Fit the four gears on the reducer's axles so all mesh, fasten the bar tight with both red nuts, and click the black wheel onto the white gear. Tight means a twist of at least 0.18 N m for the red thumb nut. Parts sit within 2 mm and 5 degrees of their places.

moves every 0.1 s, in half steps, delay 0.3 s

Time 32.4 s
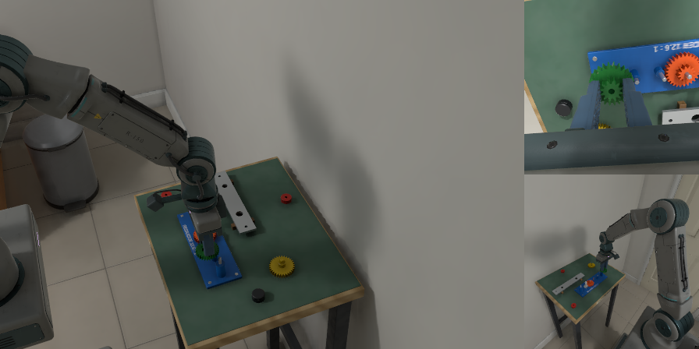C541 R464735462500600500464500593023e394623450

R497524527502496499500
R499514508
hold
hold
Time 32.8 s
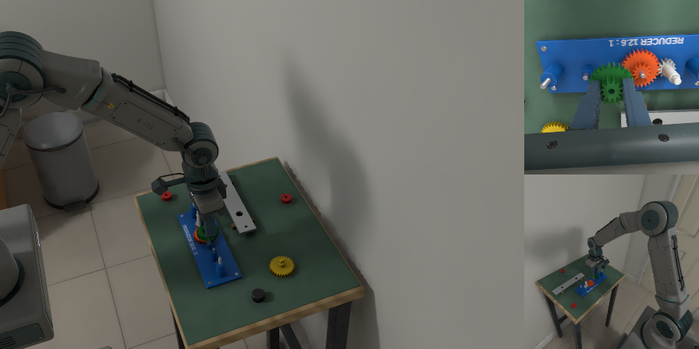C541 R463740474500600500458500591023e398625455

hold
R500502500
R500506500500498500500
R500510500
R500510500
R500510500
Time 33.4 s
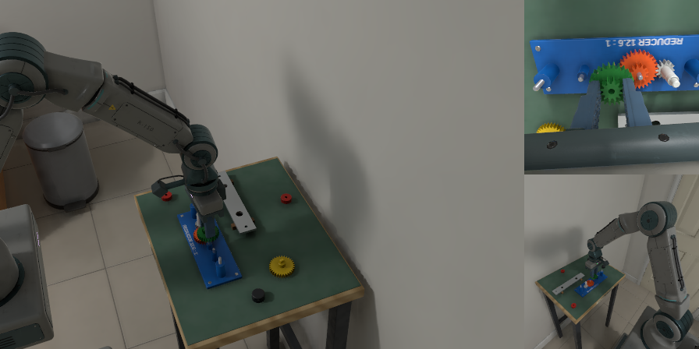C541 R463741474500600500458500591023e398626455

R500510500
R500512500
R500512500
R500512500
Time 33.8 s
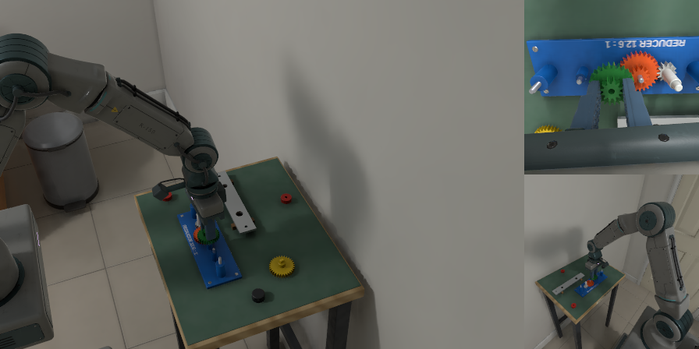C541 R463743474500600500457500590023e399626455

R500510500
R500510500
R500510500
R500510500
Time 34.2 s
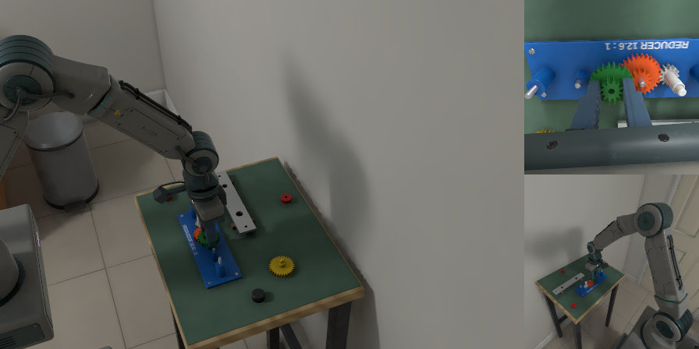C541 R463745474500600500457500590023e401627456

R500512500
R500508500
R500504500
hold
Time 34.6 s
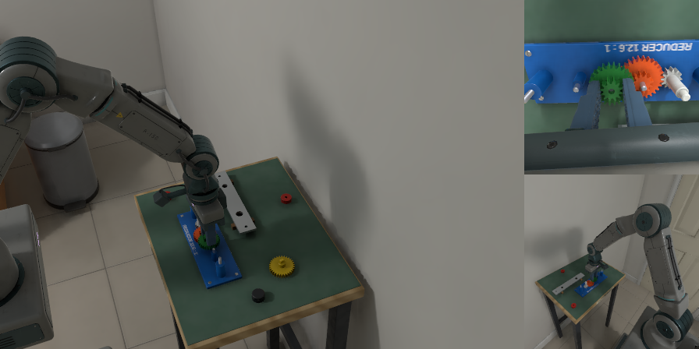C541 R463748474500600500457500590023e402628456

hold
R500500500
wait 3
R500500500500500500510
R500500500500500500508
hold
hold
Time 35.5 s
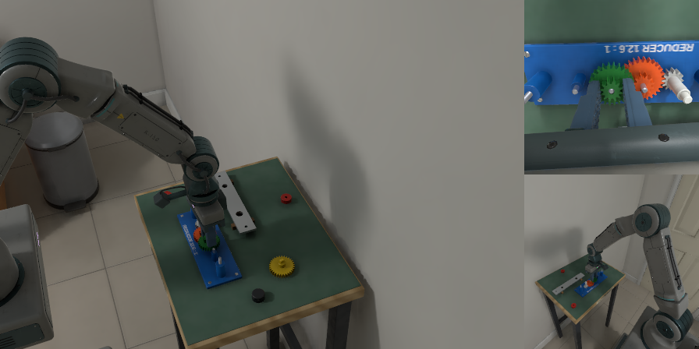C541 R463748474500600500457500590023e402628456

R500496500
R500490500
R506480498
R520472493
R539470486
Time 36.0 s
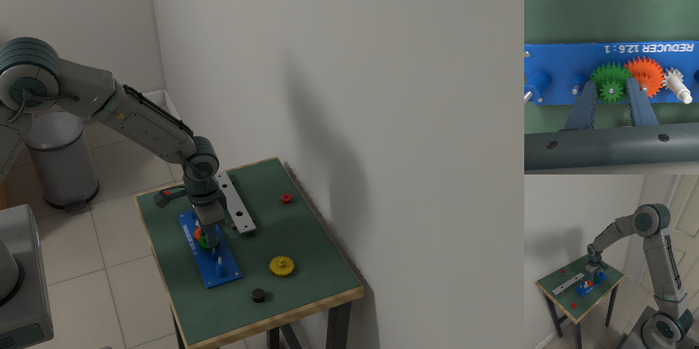C541 R463748474500600500457500590031e401628456

R566476478500504500500
R584484472
R592492469500504500500
R593498468500504500500
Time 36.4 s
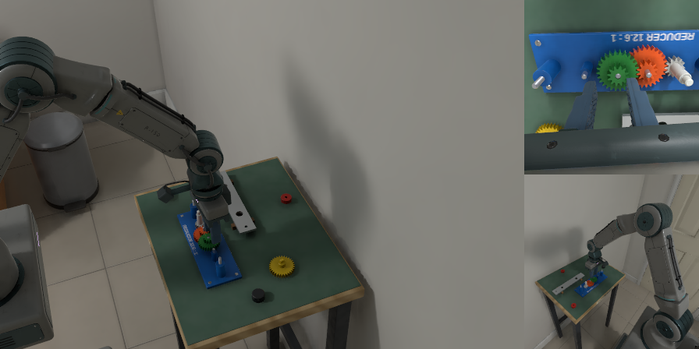C541 R467743473500600500457500590031e401628455

R593504468500504500500
R591510468500504500500
R580518473500504500500
R562522479499504498500
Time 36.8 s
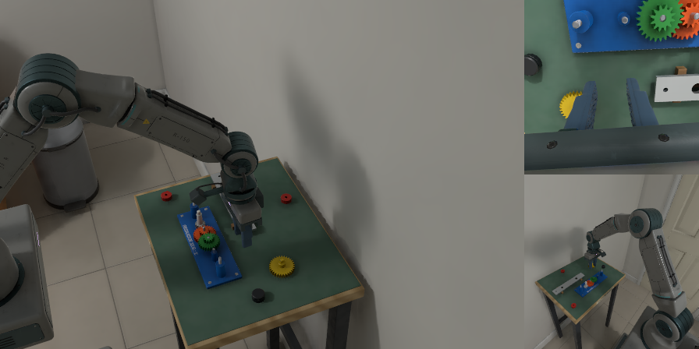C541 R485741467500600500460500592031e411635453

R538524487
R518518494
hold
hold
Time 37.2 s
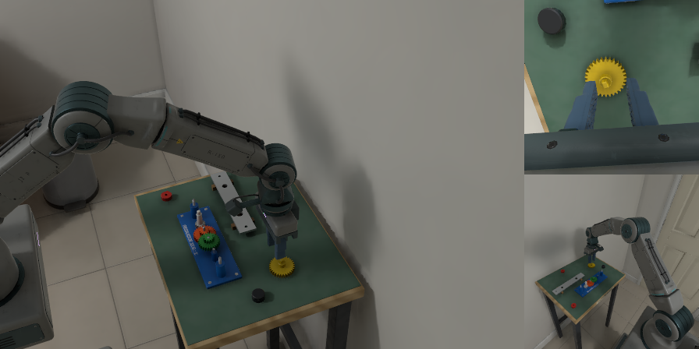C541 R503744461500600500463500593031e424649451

hold
hold
R498510501
R496518501
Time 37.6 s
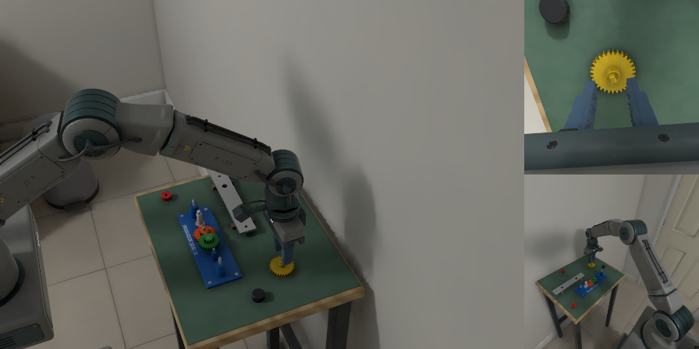C541 R504746460500600500463500593031e425649451

R496526501
R497528500
R498526501
R500518500
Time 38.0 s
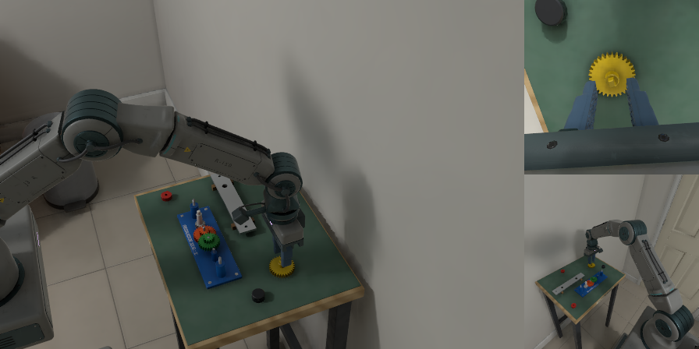C541 R503749461500600500463500593031e425650451

R500510500
R500506500
hold
hold
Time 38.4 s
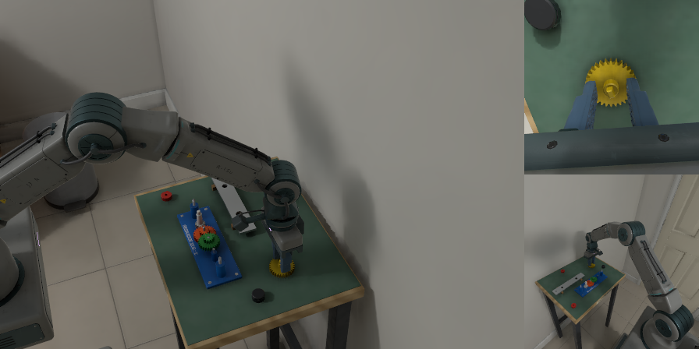C541 R503753461500600500462500593031e426652451

R500500500500500500469
hold
hold
hold
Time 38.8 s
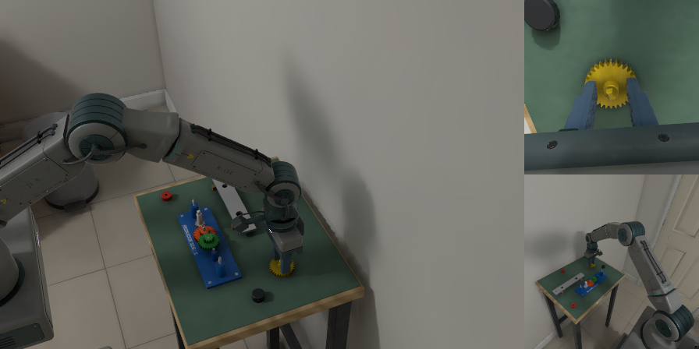C541 R503754461500600500463500593022e426652451

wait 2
R500488500
R497474500
R481454502500502500500
R459442505
R433442510501504502500
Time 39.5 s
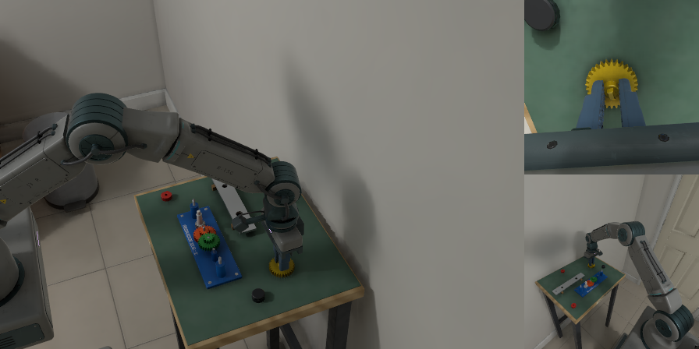C541 R503752461500600499463501593015e426651451

R412456513501504502500
R400472512
R395484513500502500500
R402496513500504500500
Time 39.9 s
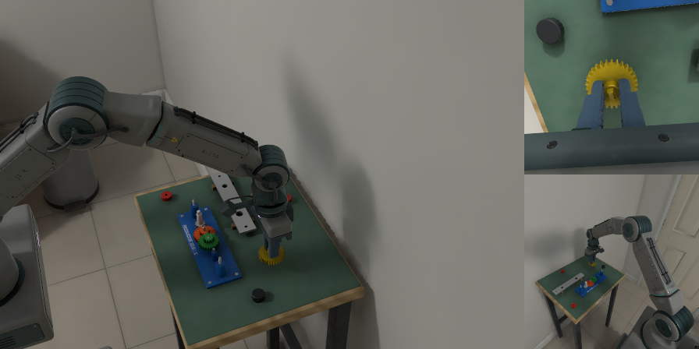C541 R495743462500600500464500593015e418642451

R416504510
R442508508500502503500
R466510505
R487508502
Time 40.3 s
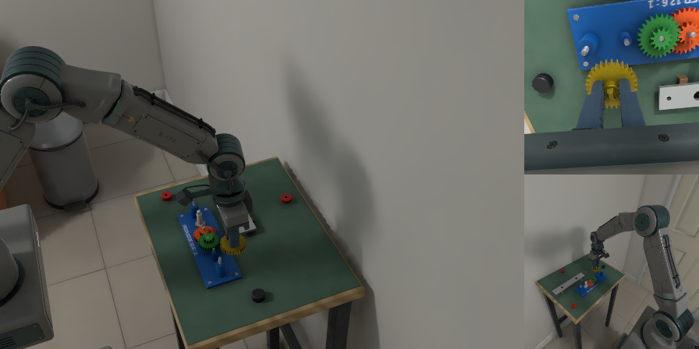C541 R473739465501600500467500594015e401627452

R497504500
hold
hold
hold
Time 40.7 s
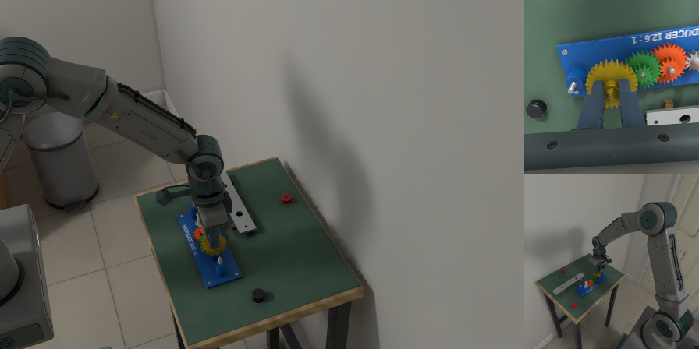C541 R466741466500600500467500594015e399626453

R500504500
R500508500497500500500
R500510500
R500510500
R499510498
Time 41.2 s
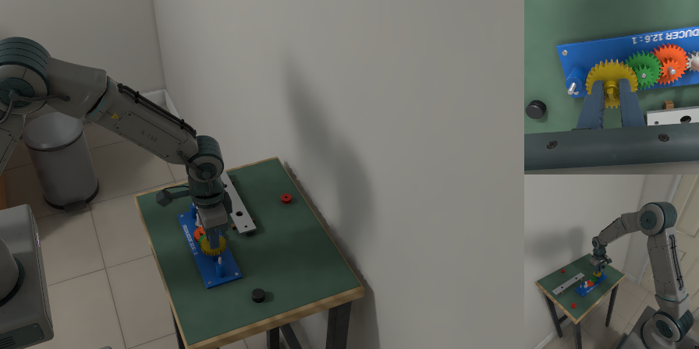C541 R466742466500600499467501594015e400626453

R499510498
R500510500
R500510500
R500508500
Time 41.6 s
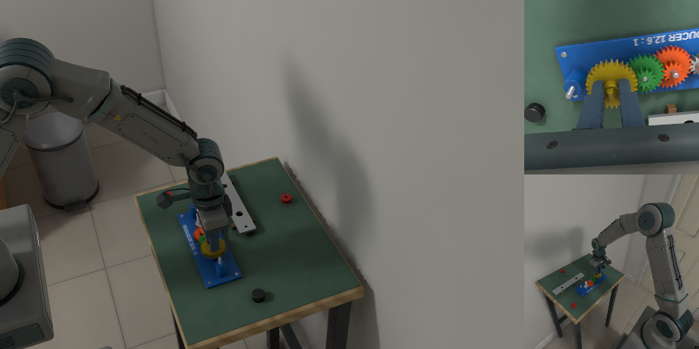C541 R466744466500600499467501594015e401627453

R500508500
hold
hold
R500504500500500500510
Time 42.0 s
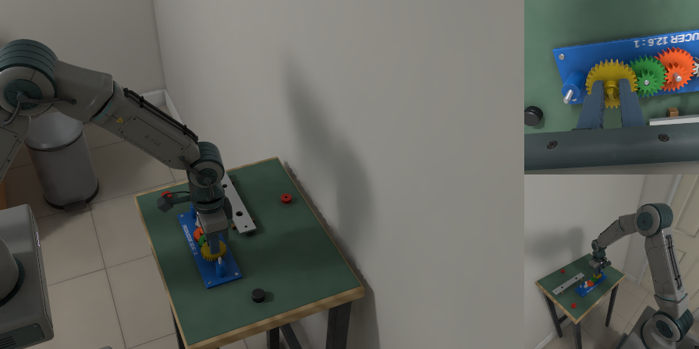C541 R466745466500600499467501594015e402628454

R500504500500500500508
R500500500
R500492500
R500480500502502499500
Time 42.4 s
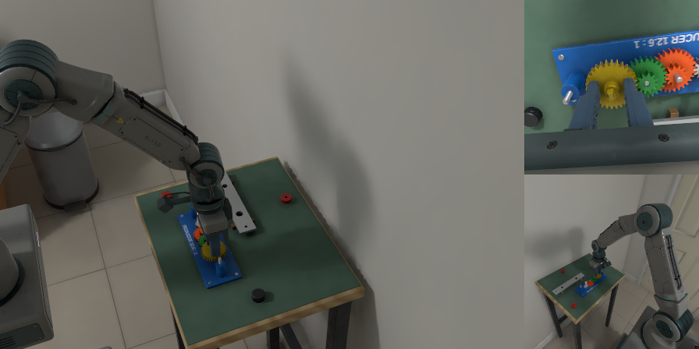C541 R466746466500600499467501594023e402628454

R500472507502508499500
R502472516500516500507
R507480542500536500500
R512490566500556500517
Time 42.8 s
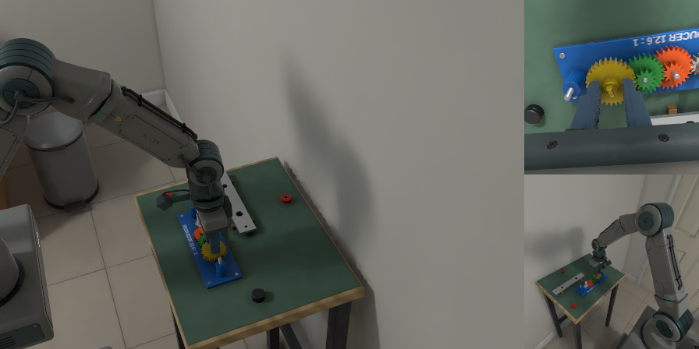C541 R466742466500600499469501595023e400627453

R512496583500570500500
R514500592502578499512
R513502595502582499500
R513508595503582500500
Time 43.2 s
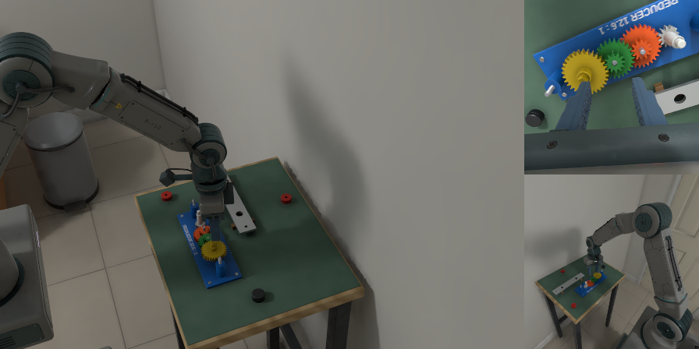C541 R468740478500600499504501600042e400628461

R513512595503582500500
R514518592502582499500
R512526583500578500500
R510534570500568500503
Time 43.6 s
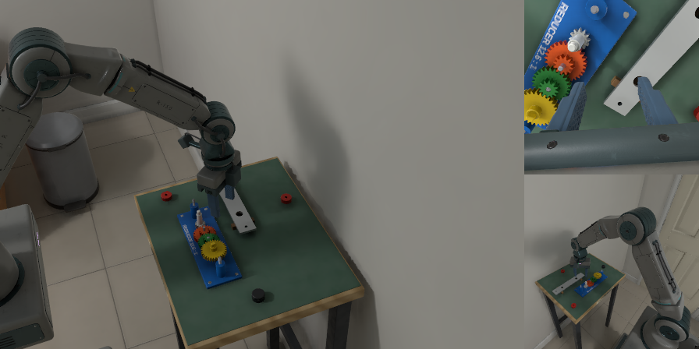C541 R471741498500600500559500581054e402633474

R508532544502550499500
R503526520502532499500
R501514504502516499500
hold
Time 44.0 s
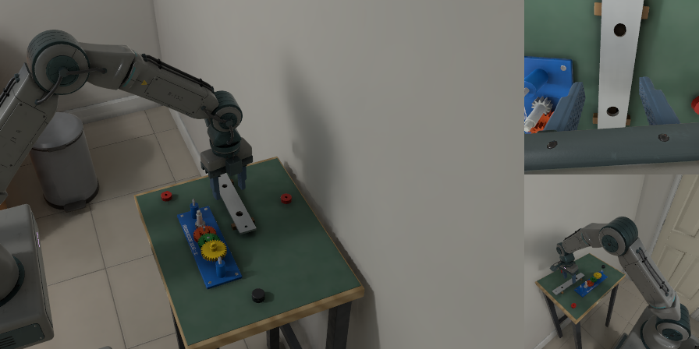C541 R473747512500600499590500544057e404640486

hold
hold
R500506500
R500514500
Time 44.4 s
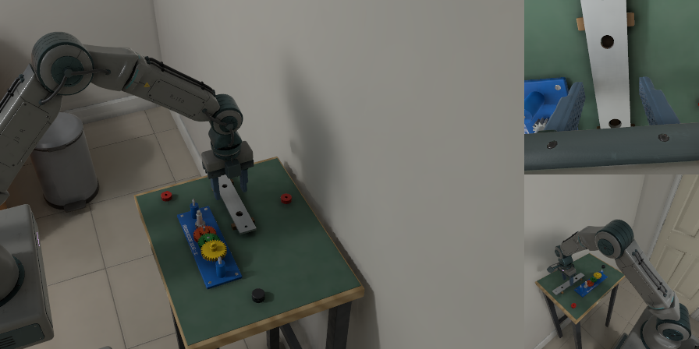C541 R474749513500600500593500538057e404641487

R500520500
R500520500500502500500
R500518500
R500514500
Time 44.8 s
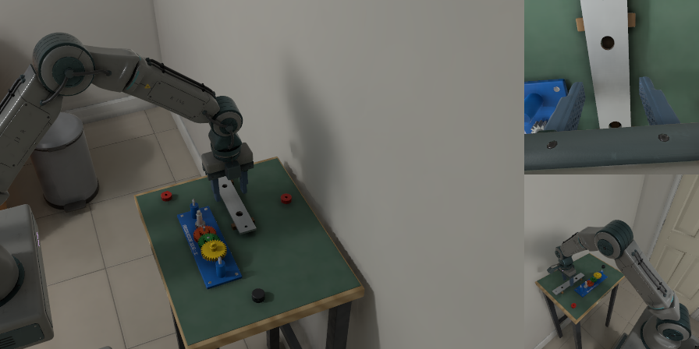C541 R474751513500600500593500538057e405642488

R500508500
hold
hold
R500500500500500500460
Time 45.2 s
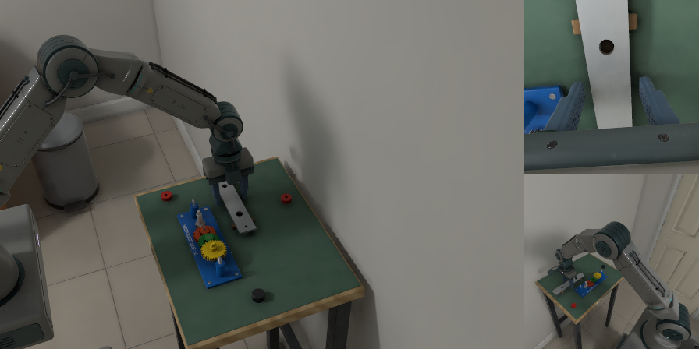C541 R474754513500600500593500537057e406644489

R500500500500500500460
R500500500500500500461
hold
hold
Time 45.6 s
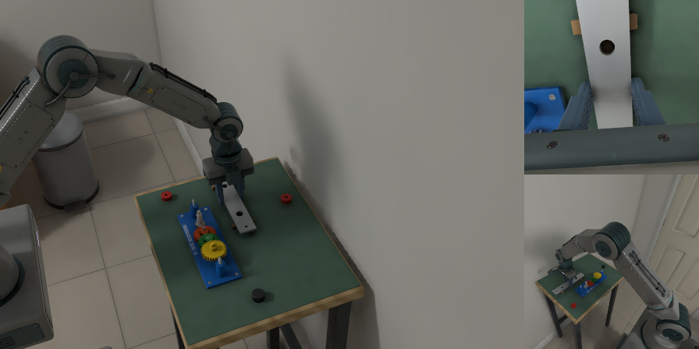C541 R474754513500600500593500537039e406644489

hold
R499488498
R499474496
R494452485
R489436468
R478436444
R470446423
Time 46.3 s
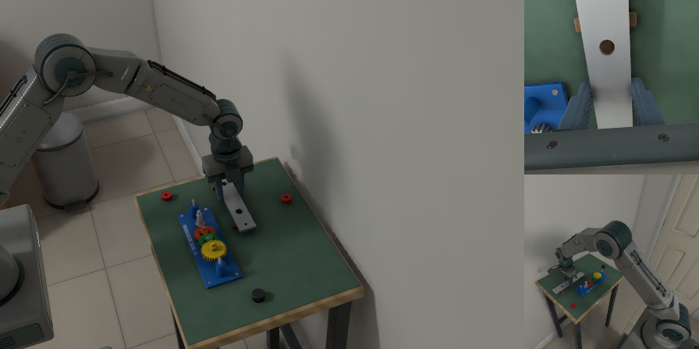C541 R473751512500600500593500537039e405643488

R465464409
R464478405
R466490411
R470498423
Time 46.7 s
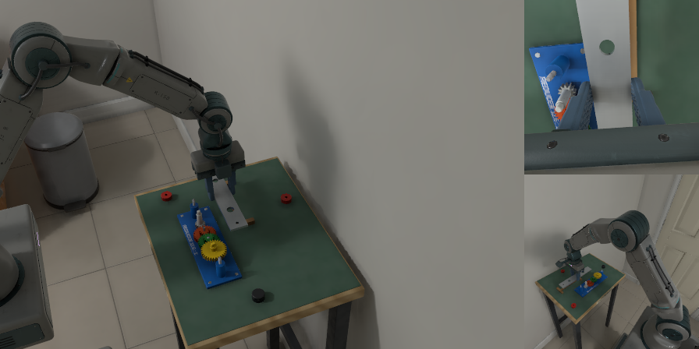C541 R468739500501600500593499537039e398633480

R479506445498500501500
R489510468
R496508488
hold
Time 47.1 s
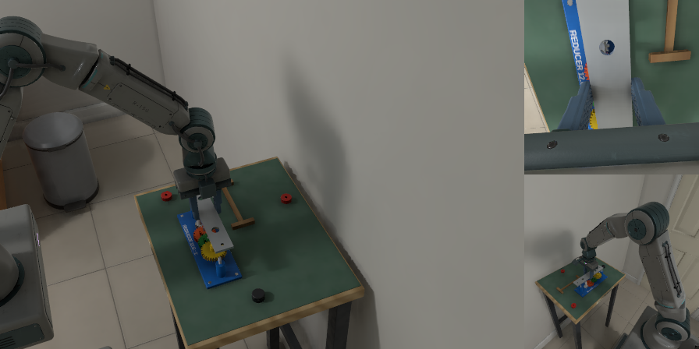C541 R461738481500600500593500537039e392625470

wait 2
R500502500
R500506500
R500508500
R500510500
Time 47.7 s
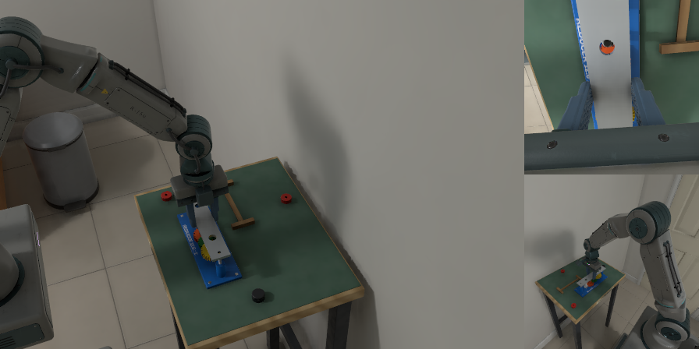C541 R461739480500600500593500537039e393625470

R499510498
R499510498
R500510500
R500510500
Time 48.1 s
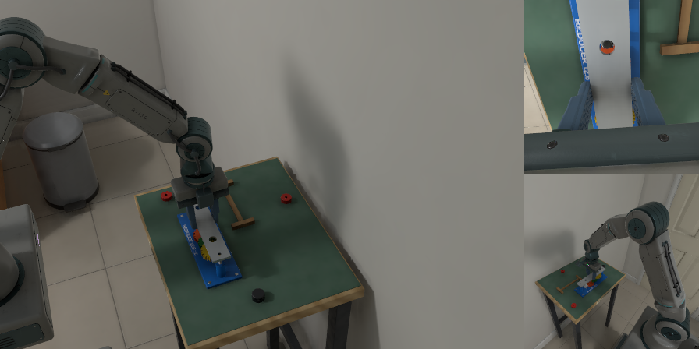C541 R461741480500600500593500537039e393626470

R500510500
R500508500
R500510500
R500510500
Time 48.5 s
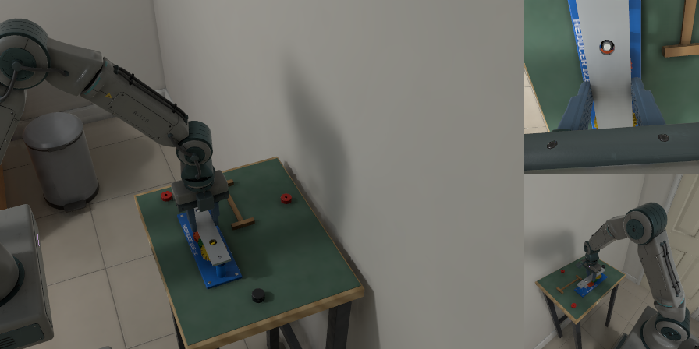C541 R461743480500600500593500537039e395627471

R500510500
R500508500
R500506500
hold
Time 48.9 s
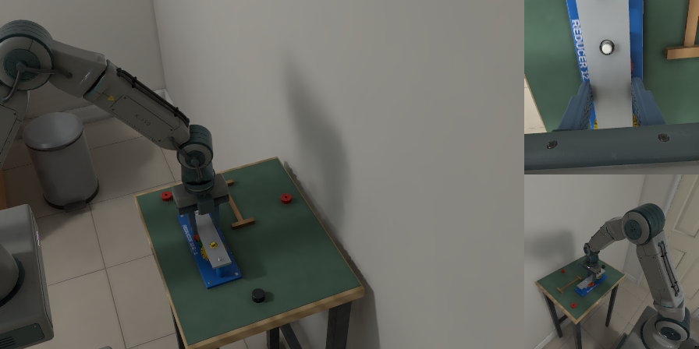C541 R461745480500600500593500537039e396628471

hold
R500500500
hold
hold
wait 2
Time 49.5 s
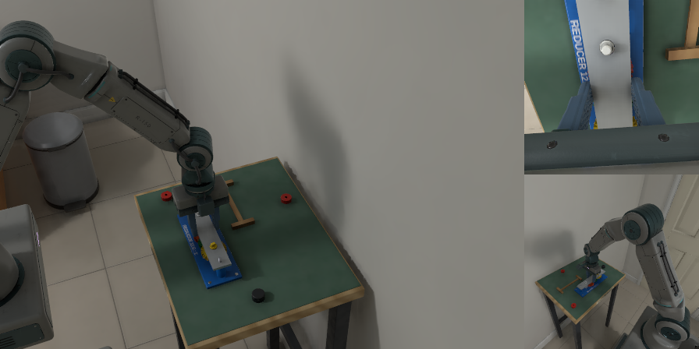C541 R461746480500600500593500537039e396628471

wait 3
R500500500500500500510
R500500500500500500508
hold
hold
R500498500
R500490500
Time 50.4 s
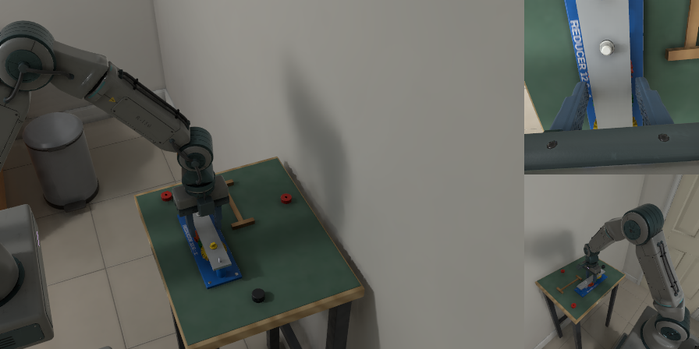C541 R461746480500600500593500537047e396628471

R498480501
R497468502500494500500
R493462508500486500500
R479466525500468500500
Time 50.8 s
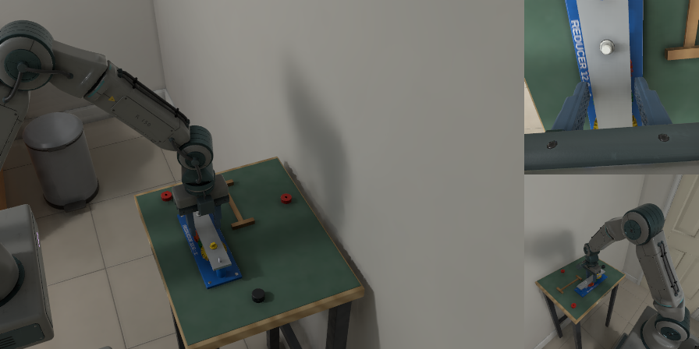C541 R461744480500600500593500537047e395627471

R463476547500450500497
R448488568500434500500
R443496577500426500497
R438504581498422501500
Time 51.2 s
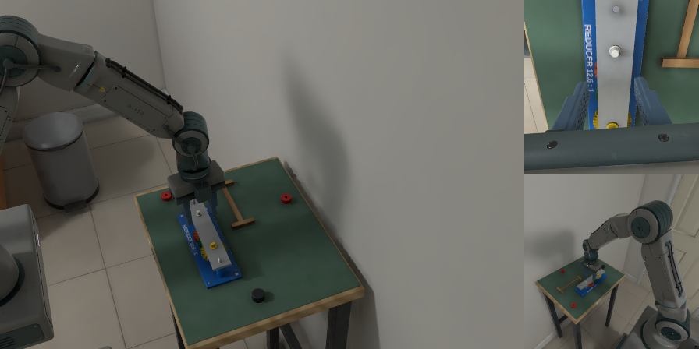C541 R457738485500600500583500556046e390624469

R439512582500420500500
R440522580500420500500
R443532575500424500500
R452542563500430500500
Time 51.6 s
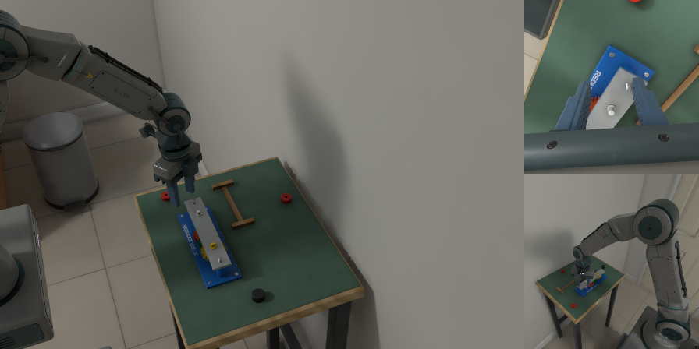C541 R446738499500600500548500588043e386622470

R464546549500440500500
R480540527500456500500
R491528512501474502500
R497514502501488502500
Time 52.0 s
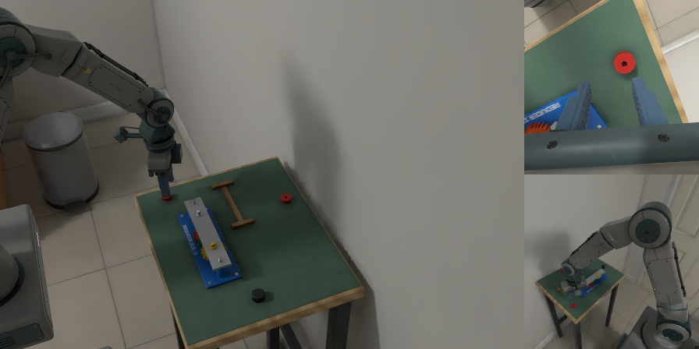C541 R435746515500600500492500600043e386624476

hold
hold
hold
R501506502500502500500
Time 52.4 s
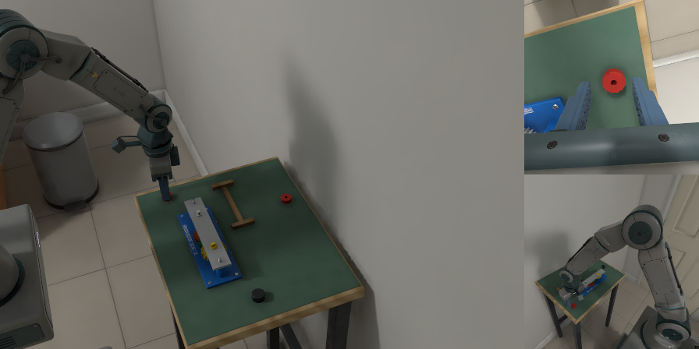C541 R433750516500600500479500598043e389626478

R501514502
R500518503500504500500
R498520501
R498518501
R500514500
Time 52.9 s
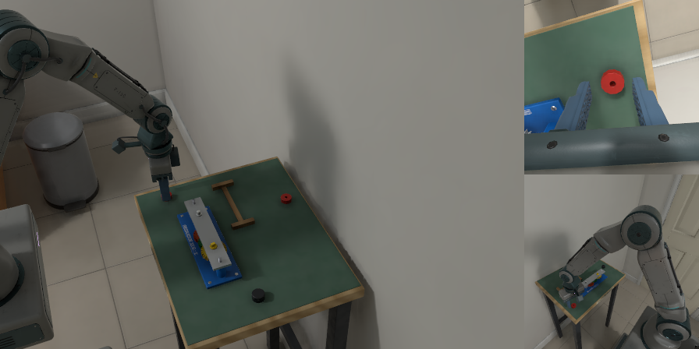C541 R434752517500600500480500598043e390627479

R500508500
hold
R500502500
R502500499500500500460
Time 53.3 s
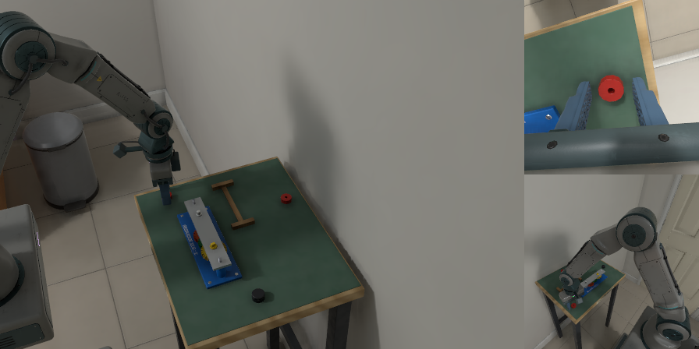C541 R433755517500600500481500598043e391628480

R502500499500500500460
R500500500500500500474
hold
hold
